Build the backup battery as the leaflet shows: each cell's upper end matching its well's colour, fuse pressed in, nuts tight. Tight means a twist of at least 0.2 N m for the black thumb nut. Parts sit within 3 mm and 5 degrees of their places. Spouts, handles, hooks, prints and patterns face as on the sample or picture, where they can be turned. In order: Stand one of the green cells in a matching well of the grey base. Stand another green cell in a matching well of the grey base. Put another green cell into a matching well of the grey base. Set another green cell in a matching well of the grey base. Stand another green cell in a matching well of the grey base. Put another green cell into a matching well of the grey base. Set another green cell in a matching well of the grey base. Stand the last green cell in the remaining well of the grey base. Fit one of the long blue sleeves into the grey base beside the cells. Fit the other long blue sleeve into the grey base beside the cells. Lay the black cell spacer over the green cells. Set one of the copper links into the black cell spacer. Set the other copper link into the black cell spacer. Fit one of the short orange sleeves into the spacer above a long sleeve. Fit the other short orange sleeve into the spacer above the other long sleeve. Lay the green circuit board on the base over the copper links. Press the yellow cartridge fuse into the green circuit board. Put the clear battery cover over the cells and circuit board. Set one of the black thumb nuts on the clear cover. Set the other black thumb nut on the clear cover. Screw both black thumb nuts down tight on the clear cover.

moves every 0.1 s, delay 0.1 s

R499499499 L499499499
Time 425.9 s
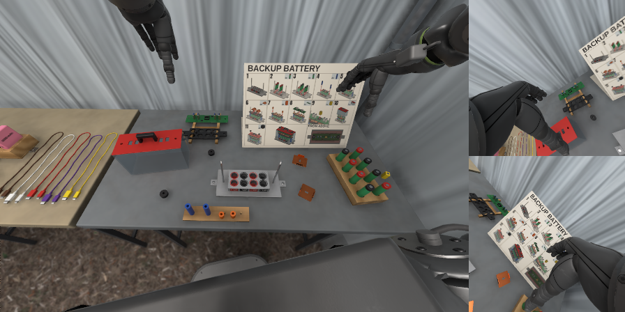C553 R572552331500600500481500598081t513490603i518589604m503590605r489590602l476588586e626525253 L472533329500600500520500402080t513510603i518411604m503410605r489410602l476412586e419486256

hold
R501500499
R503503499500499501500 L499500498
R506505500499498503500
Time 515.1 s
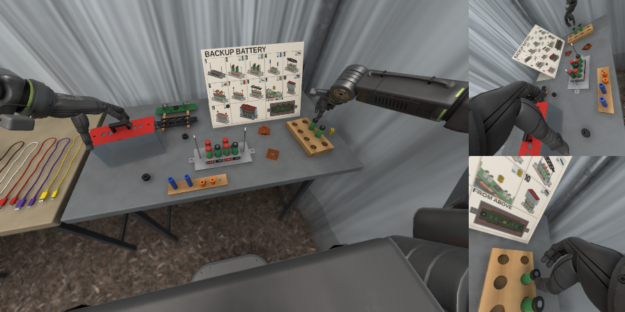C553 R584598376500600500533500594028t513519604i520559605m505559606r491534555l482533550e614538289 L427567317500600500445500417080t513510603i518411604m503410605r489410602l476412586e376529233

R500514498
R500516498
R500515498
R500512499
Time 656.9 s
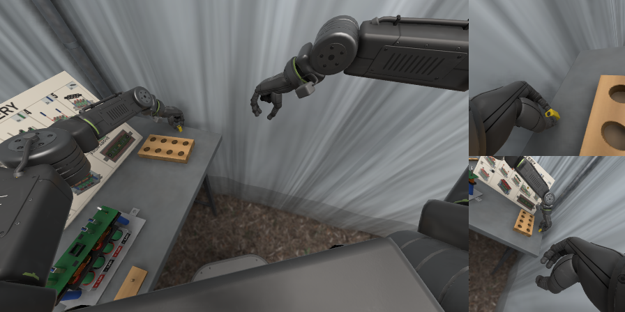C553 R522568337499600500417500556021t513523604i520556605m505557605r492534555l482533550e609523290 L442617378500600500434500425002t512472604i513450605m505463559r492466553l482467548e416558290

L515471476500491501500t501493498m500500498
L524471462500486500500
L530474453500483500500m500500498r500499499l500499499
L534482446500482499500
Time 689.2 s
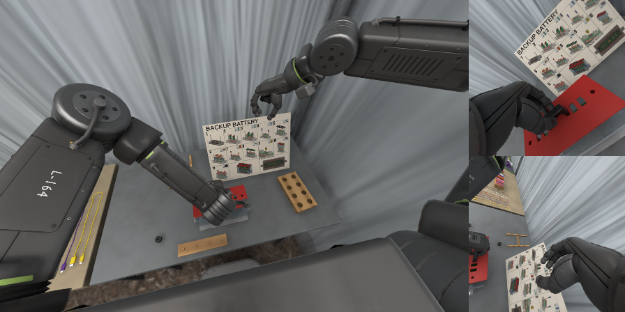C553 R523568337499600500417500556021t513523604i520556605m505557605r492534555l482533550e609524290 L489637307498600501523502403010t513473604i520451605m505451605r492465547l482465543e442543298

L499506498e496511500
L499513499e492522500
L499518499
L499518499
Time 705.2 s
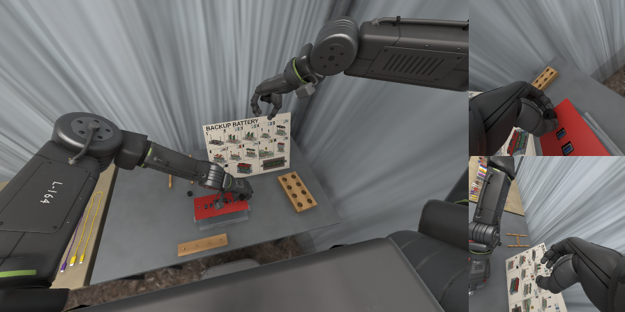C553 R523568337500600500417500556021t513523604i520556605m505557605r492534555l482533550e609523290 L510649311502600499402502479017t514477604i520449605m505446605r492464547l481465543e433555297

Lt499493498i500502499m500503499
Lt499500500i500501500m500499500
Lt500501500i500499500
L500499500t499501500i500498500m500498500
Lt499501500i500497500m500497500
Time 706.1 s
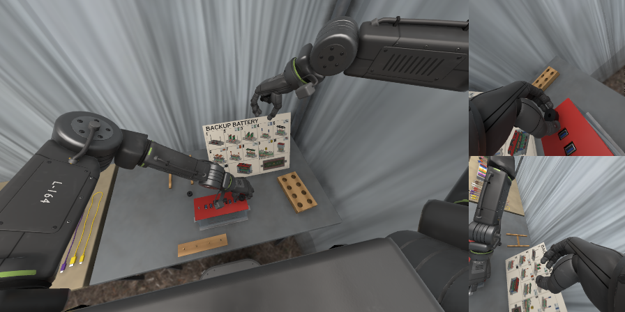C553 R523568337499600500417500556021t513523604i520556605m505557605r492534555l482533550e609523289 L510648311502600499402502479027t514482604i520444605m505441605r492464547l481465543e433555297

Lt499500500l501501504
Li500499500r500500503l501501503e500501500
Lr500500502
L499499498r500500502l500500501e497504499
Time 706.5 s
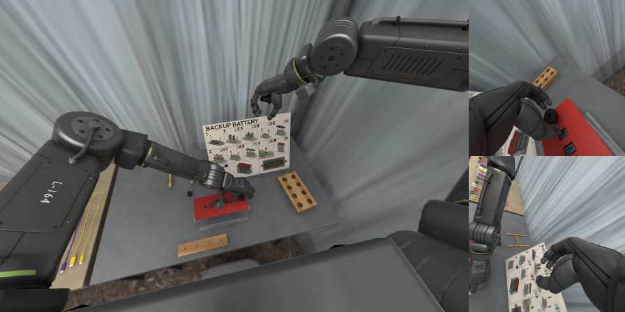C553 R523568337499600500417500556021t513523604i520556605m505557605r492534555l482533550e609523289 L510648311502600499402502479035t513485604i520438605m505437605r492466553l482466548e432555296

Ll500500501e498505499
L499494498l500500501
L498486499r500500501e494494499
L488478502e485487497
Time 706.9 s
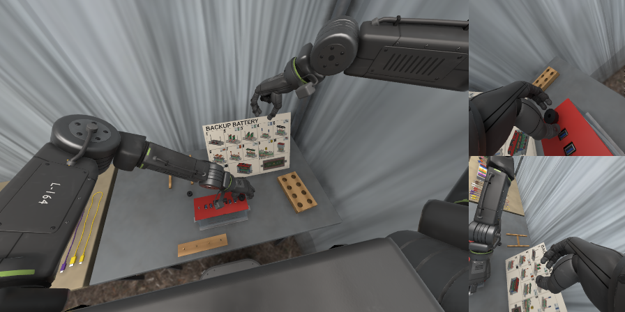C553 R523568337499600500417500556021t513523604i520556605m505557605r492534555l482533550e609523289 L510648311502600499402502479035t513485604i520437605m505437605r492466555l482467549e431556296

L471474508e475478494
L453478513e462479488
L441486516e449495479
L435493517500500500500e443514471
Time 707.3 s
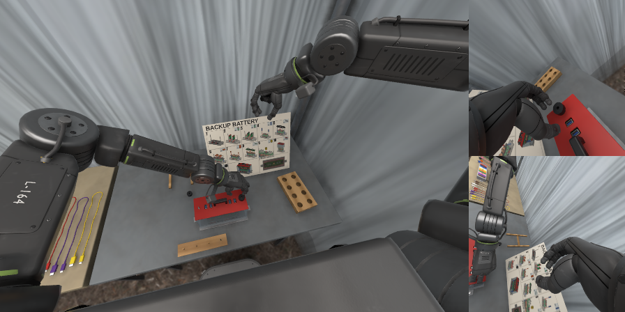C553 R522568337499600500417500556021t513523604i520556605m505557605r492534555l482533550e608523289 L502640313502600500402502479035t513485604i520437605m505437605r492466555l482467549e423550294

L432497517500500501500
L431500518
L431504519
L436514517
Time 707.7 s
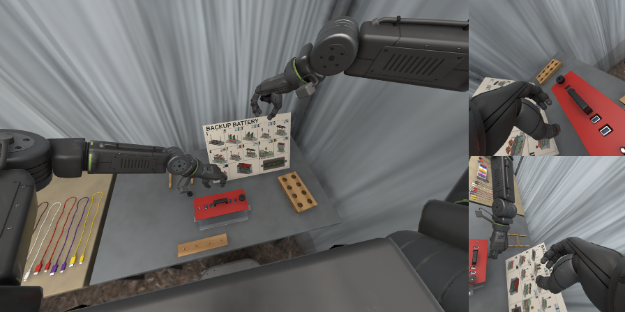C553 R523568337499600500417500556021t513523604i520556605m505557605r492534555l482533550e609523289 L481639320502600500402502478035t513485604i520437605m505437605r492466555l482467549e405555283

L443529516e484529479
L451543513500500501500e495534485
L459554512e505539491
L465559510501500502500
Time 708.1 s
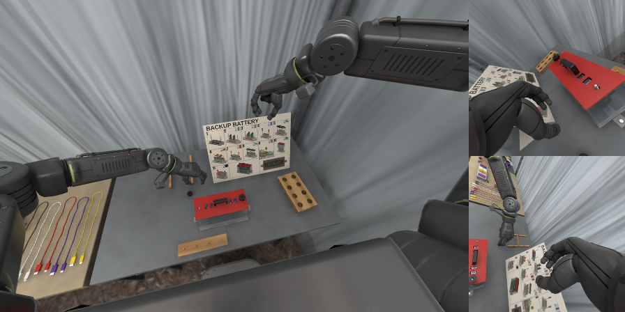C553 R523568337499600500417500556021t513523604i520556605m505557605r492534555l482533550e609523290 L461647326502600499402502478035t512485604i520437605m505437605r492466555l482467549e397565275

L469561508
L475554506
L483543503
L490529501
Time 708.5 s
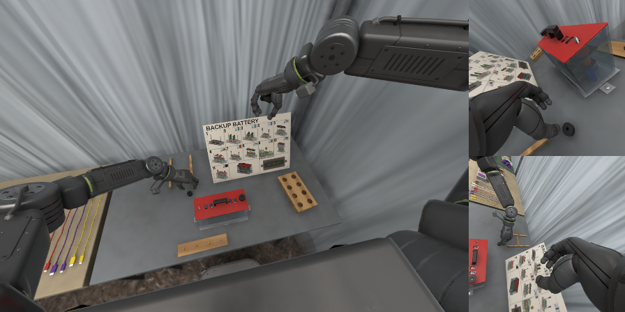C553 R523568337500600500417500556021t513523604i520556605m505557605r492534555l482533550e609523289 L450666329501600499402501478035t512485604i520437605m505437605r492466555l482467549e401579272

L496516500
hold
hold
hold
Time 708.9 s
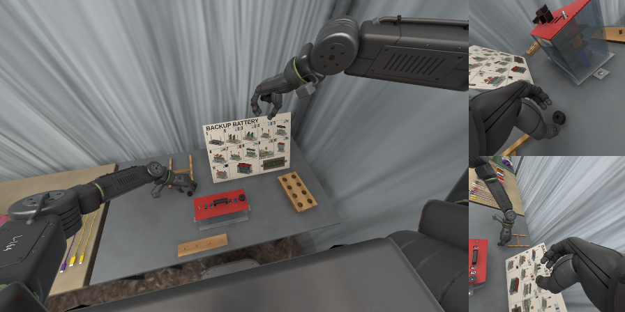C553 R523568337500600500417500556021t513523604i520556605m505557605r492534555l482533550e609523289 L447674330500600500402500478035t512485604i520437605m505437605r492466555l482467549e405585272

hold
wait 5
L501504499
L501510499500501500500
L501514498
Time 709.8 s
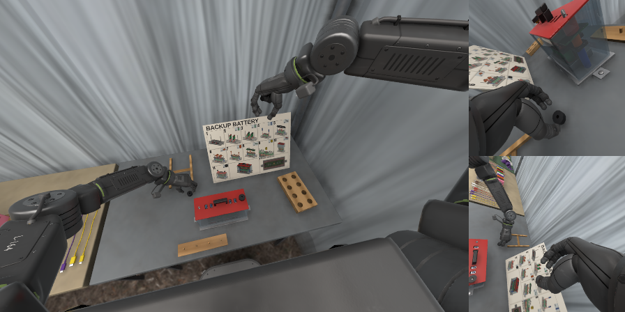C553 R523568337500600500417500556021t513523604i520556605m505557605r492534555l482533550e609523289 L448674330500600500402500478035t512485604i520437605m505437605r492466555l482467549e405585272

L501515498
L501514499
L500513498
L500508499
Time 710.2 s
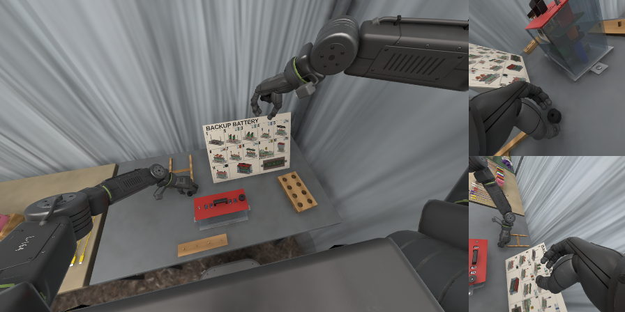C553 R523568337500600500417500556021t513523604i520556605m505557605r492534555l482533550e609523289 L448679330500600500402500479035t512485604i520437605m505437605r492466555l482467549e409589272

hold
hold
hold
Lt500497500i500502500m500503500l500501501
Lt500495500i500504500m500505500
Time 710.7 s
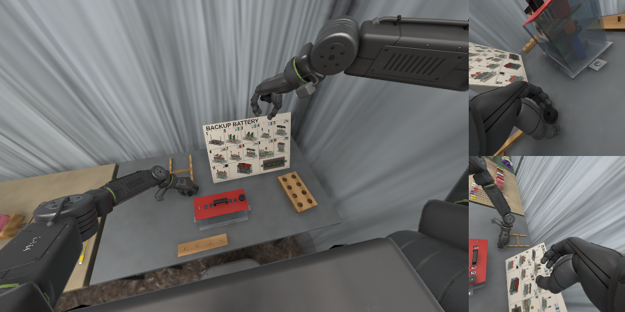C553 R523568337500600500417500556021t513523604i520556605m505557605r492534555l482533550e609523289 L448681330500600500402500479035t512485604i520437605m505437605r492466555l482467549e410591272

hold
Lt500496500i500504500m500505500
Lt500496500i500503500m500505500
Lt500496500i500503500m500505500
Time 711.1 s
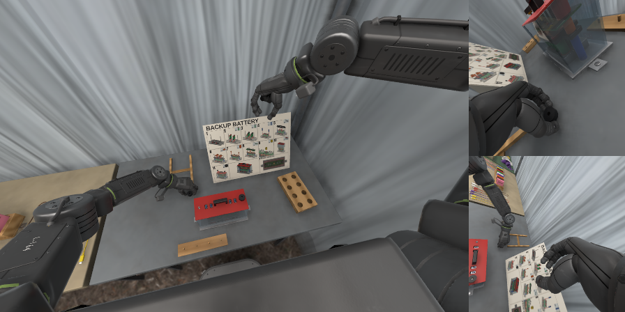C553 R523568337500600500417500556021t513523604i520556605m505557605r492534555l482533550e609523289 L448681330500600500402500479024t513480604i520442605m505443605r492466556l482468550e410591272

Lt500496500i500503500m500505500
Lt500501500i500503501m501500500
Li500504501
Li500505500
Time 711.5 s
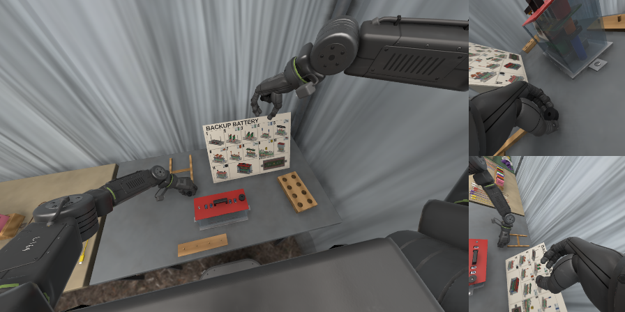C553 R523568337500600500417500556021t513523604i520556605m505557605r492534555l482533550e609523290 L448681330500600500402500479022t513479605i520445606m505445606r492466556l482468550e410591272

Lt500493499i499501499m500504499
Lt501487497i499502498m499506498r500500498l501499498
L500498499t501490498i499501499m499504499
L500492499t501491498i500503499m500505498r500500497e497493503
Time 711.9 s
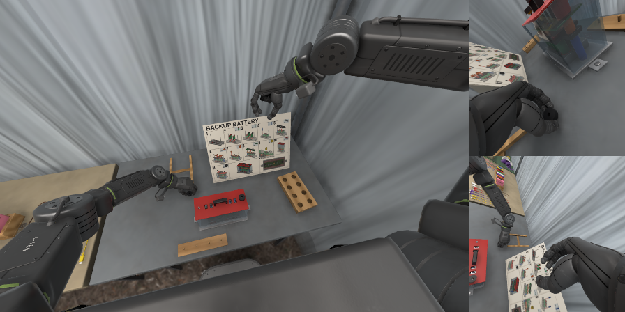C553 R523568337500600500417500556021t513523604i520556605m505557605r492534555l482533550e609523289 L448681330500600500402500479019t513478604i520446605m505446605r492466555l482467549e410591272

L501484498t500490498i499504499m500506498l500500498
L504471494i499505499r500500498
L508459488r500500498l500500498
L511448482t500489497m500507498r500500498l501500498e466459496
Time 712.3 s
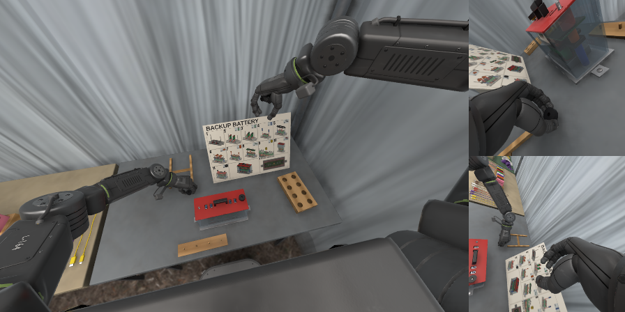C553 R523568337500600500417500556021t513523604i520556605m505557605r492534555l482533550e609523289 L449676329500600500402500479019t513477605i520446605m505446605r492466552l482467547e407587272

L514441478t500487496i500505498m500507497r500500498e468453497
L515438476t500485496i499506498m500508497r500500498l500500498
L517439475r500500498
L521446469r500499498l500500498
